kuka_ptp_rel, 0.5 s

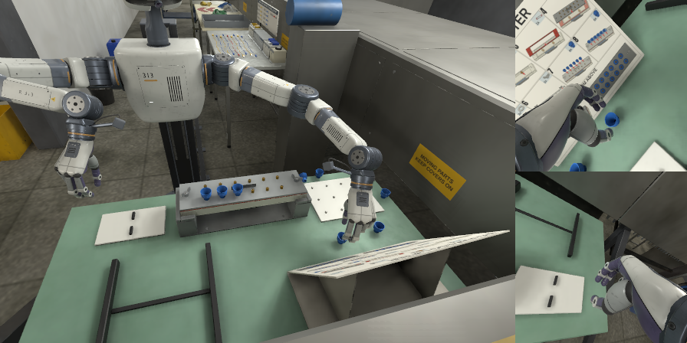R joints 113 52 -111 129 64 -85 101, 486 -208 166, -1 1 -100, 92 -38 -1, 26, tips 15 27 125, 24 67 125, 6 68 125, -10 40 66, -21 39 60. L joints 78 51 -80 41 106 -54 -37, 698 503 66, 0 0 -100, -94 33 0, 43, tips 15 -18 125, 24 -76 125, 7 -76 125, -10 -40 66, -21 -39 60. Torso joints 633. Base. Camera 1085 97 690, -73 21 -65, 24 97 5

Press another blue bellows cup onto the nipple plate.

R: PTP_REL {A1 0.12, A2 0.05, A3 0.07, A4 0.04, A5 0.13, A6 -0.06, A7 -0.06}
R: GRIP(26.4)
L: PTP_REL {A1 -2.78, A2 -1.10, A3 -0.01, A4 -1.77, A5 2.18, A6 2.89, A7 -3.17}
L: GRIP(43.6)
SET_torso({t1 -0.9})
